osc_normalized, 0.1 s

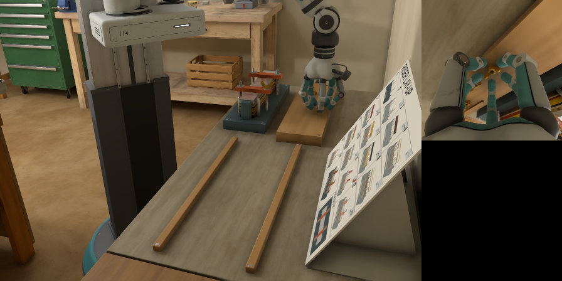R 453 456 24, 0 0 -100, -82 -58 0, 39, tips 0 -28 146, 27 -9 145, 16 22 146, -16 22 146, -26 -8 146. Camera 1382 -328 491, -82 37 -44, 43 90 -5

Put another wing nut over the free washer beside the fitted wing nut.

[-0.006, 0.001, -0.018, 0.000, 0.000, 0.000, 0.54, 0.000, 0.015, -0.013, -0.022, 0.007, -0.013, -0.015, -0.028, -0.014, 0.022, -0.028, -0.014, 0.028, 0.009, -0.013]
